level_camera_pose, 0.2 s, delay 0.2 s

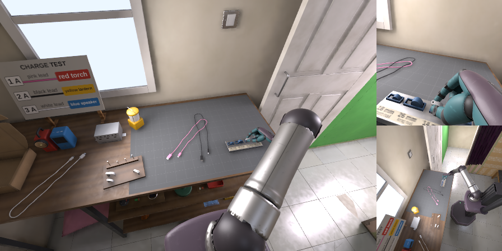R 343 760 595, -61 78 16, -16 -31 94, 0, tips 15 38 125, 16 57 125, 6 44 67, -10 42 59, -21 41 54. Base. Camera 803, 0 74 68, 100 0 0
R586690399439578516484469594000t500500500i500500500m500500500r500500500l500500500 B500500500

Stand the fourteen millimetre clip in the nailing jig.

R586691399437576515486469594000t501507498i500494498
